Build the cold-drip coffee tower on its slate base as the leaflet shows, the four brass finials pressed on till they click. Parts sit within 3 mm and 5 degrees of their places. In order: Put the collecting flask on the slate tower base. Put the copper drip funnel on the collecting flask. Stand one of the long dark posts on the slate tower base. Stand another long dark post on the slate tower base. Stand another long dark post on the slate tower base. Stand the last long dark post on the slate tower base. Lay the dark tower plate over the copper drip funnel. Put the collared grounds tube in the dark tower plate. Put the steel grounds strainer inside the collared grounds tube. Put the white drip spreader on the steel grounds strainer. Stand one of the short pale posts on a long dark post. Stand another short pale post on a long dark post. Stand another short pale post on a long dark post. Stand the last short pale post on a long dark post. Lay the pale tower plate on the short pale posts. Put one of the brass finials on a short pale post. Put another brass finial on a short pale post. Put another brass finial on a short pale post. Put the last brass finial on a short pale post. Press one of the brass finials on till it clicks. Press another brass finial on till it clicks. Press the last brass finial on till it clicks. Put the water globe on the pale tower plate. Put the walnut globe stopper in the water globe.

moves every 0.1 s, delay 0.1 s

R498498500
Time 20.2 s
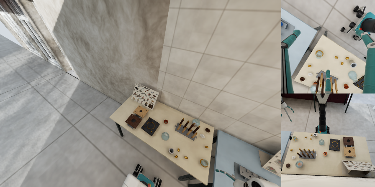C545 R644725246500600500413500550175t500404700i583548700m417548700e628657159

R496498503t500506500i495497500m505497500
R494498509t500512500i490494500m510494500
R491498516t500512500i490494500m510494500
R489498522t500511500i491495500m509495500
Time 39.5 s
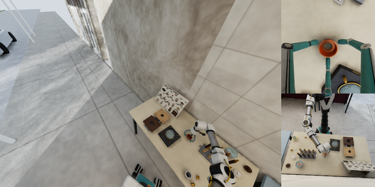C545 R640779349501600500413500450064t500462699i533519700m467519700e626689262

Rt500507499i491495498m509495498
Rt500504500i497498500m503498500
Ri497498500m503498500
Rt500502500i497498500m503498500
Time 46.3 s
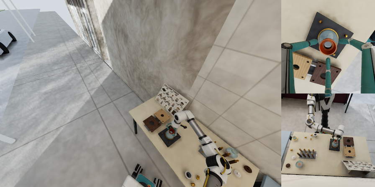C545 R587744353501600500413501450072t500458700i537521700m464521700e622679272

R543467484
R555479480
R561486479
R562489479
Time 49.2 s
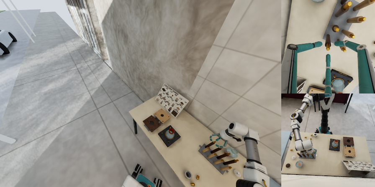C545 R677740324500600500413500450040t500473699i523513699m477513699e640670242

R498514499t500508499i490494498m509494498
R498514499t500495502i506504503m493504503
R499512499
R498508500m494504502
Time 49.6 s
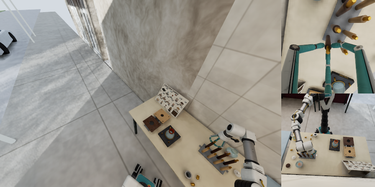C545 R677745324500600500413500450027t500479699i516510698m483509698e639672242

hold
hold
hold
R499498499
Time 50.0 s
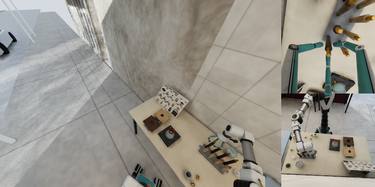C545 R677747324500600500413500450034t500477699i520512699m480512699e639673242

Rt500504500i496497500m504498500
hold
Rt500504500i496497500m504498500
Rt500504500i496498500m504498500
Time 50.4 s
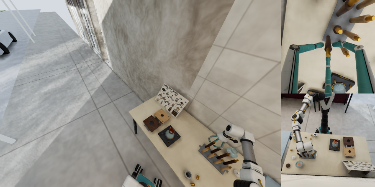C545 R677747324500600500413500450027t500480699i517509699m483510699e639673242

Rt500504500m504498500
Rt500503499i496498499m504498499
Rt500511496i485491494m514491494
Rt500519493i475486489m524486489
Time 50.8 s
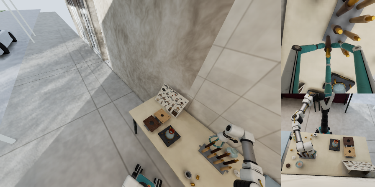C545 R677747324500600500413500450019t500484699i514508699m486508699e639673242

R498492499t500519493i475486489m524486489
R498481499i477486490
R493468503t500517494m523486490
R483460509i478487490
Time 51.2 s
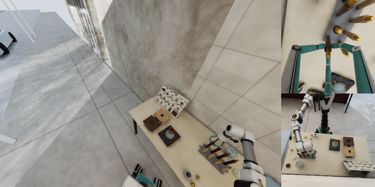C545 R677744324500600500413500450016t500486698i512507699m487508698e639671242

R470459518t500516494m522486490
R458465526
R450472532
R446477534
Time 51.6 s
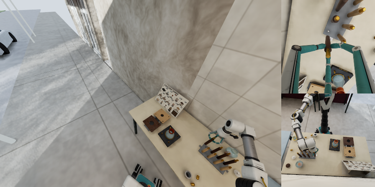C545 R667732331500600500413501450016t500486698i512507699m487508698e638667247

R444478535
R443478534
R442479532500500501500
R442479530
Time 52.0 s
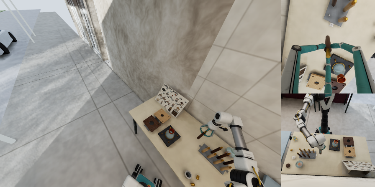C545 R648725342501600500413500450016t500486698i512507699m487508698e634665256

R441479527
R440479525
R438478521
R437478518
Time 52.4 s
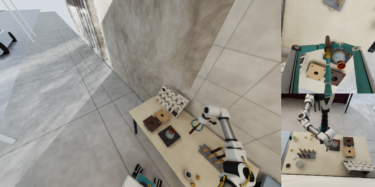C545 R628719352500600500413500450016t500486698i512507699m487508698e629663265

R436478514
R435479510e486487519
R435479508e486482518
R435479504e486477518
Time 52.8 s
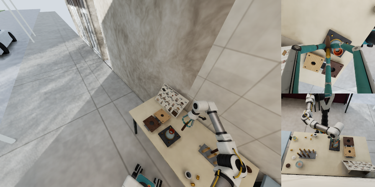C545 R607712356500600500413500450016t500486698i512507699m487508698e624659272

R434481502e484483519
R433484500e483482519
R433490500e482487518
R434499499
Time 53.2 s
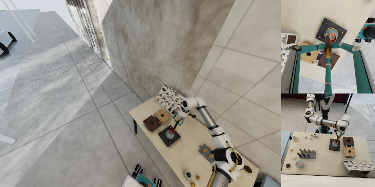C545 R584706357500600500413500450016t500486698i512507699m487508698e618651279

R440514500
R455534500t500516495i478486490m523486490
R472550500
R486559499
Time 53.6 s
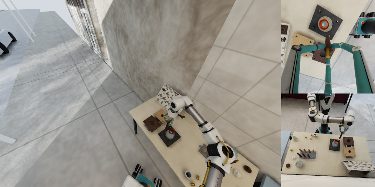C545 R567713358500600500413500450016t500485698i512507699m487508698e614657284

R494557499
R498548499i479487490m522487491
R499534499
R498518499
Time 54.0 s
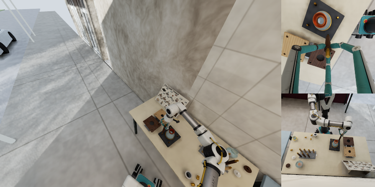C545 R564733357500600500413500450016t500485698i512507699m488508698e614666283

Rt500515495i479487491m521487491
hold
hold
Ri480488491m520488491
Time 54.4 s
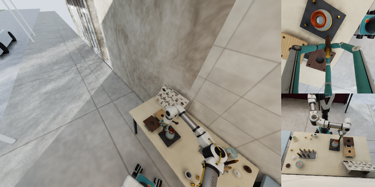C545 R564736357500600500413500450016t500485698i512507699m487508699e614667283

R499499498
R499500497500500501500
R499502498
R499504499
R499505499
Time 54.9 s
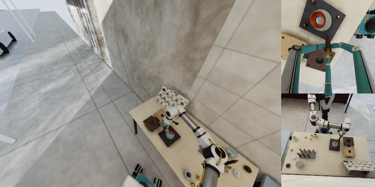C545 R564737357499600500413499450016t500485698i512507699m487508699e614668283

R499506499
R499505499
R499505500
R499505500
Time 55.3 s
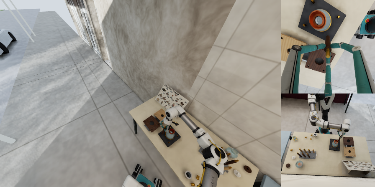C545 R564740357499600500413499450016t500485698i512507699m487508699e614669282

R498505500
R498505500
R498505499
R499506499
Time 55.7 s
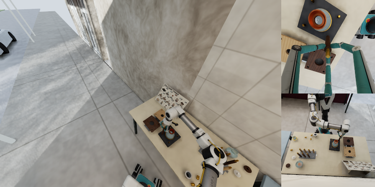C545 R564742357499600500413499450016t500485698i512507699m487508699e614670282

R499506499
R499506500
R498505500
R498505500
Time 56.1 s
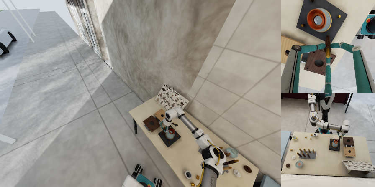C545 R564745357499600500413499450016t500485698i512507699m487508699e614672282

R499504499i479488491m520487491
R499504499
hold
R499499500
hold
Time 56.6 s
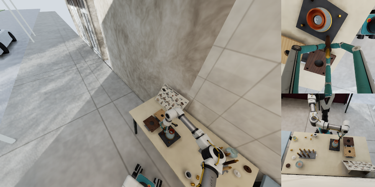C545 R564745357499600500413499450016t500485698i512507699m487507698e614672283

hold
Ri479487490m521486490
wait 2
R499500499t500511497i485491494m515490494
Rt500503499i496497499m504497499
Rt500499500i501500500m499500500
Rt500499500i501501500m499501500
Rt500499500i501501500m499501500
